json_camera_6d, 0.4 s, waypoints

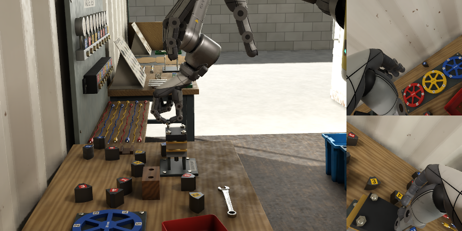R -15 19 1369, 2 97 25, -100 1 7, 0, tips 18 40 122, 19 62 124, 7 48 71, -11 46 63. L 61 -104 727, 2 97 25, 100 -3 1, 104, tips 9 10 133, 25 -112 135, 6 -113 135, -11 -113 131. Base. Camera 1349, -2 -97 -25
{"right": {"position": [-0.015, 0.019, 1.369], "rotation": [-0.062, 0.251, -0.966, -0.998, 0.007, 0.066], "gripper": 0.000, "thumb": [0.018, 0.040, 0.122], "index": [0.019, 0.062, 0.124], "middle": [0.007, 0.048, 0.071], "ring": [-0.011, 0.046, 0.063]}, "left": {"position": [0.061, -0.104, 0.727], "rotation": [-0.018, -0.251, 0.968, 1.000, -0.025, 0.012], "gripper": 0.104, "thumb": [0.009, 0.010, 0.133], "index": [0.025, -0.112, 0.135], "middle": [0.006, -0.113, 0.135], "ring": [-0.011, -0.113, 0.131]}, "base": [0.000, 0.000, 0.000]}

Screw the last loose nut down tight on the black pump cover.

{"right": {"position": [-0.015, 0.024, 1.370], "rotation": [-0.062, 0.251, -0.966, -0.998, 0.007, 0.066], "gripper": 0.000, "thumb": [0.018, 0.044, 0.121], "index": [0.019, 0.058, 0.122], "middle": [0.007, 0.047, 0.072], "ring": [-0.011, 0.046, 0.063]}, "left": {"position": [0.061, -0.104, 0.727], "rotation": [-0.018, -0.250, 0.968, 1.000, -0.025, 0.012], "gripper": 0.104, "thumb": [0.009, 0.010, 0.133], "index": [0.025, -0.112, 0.135], "middle": [0.006, -0.113, 0.135], "ring": [-0.011, -0.113, 0.131]}, "base": [0.000, 0.000, 0.000]}
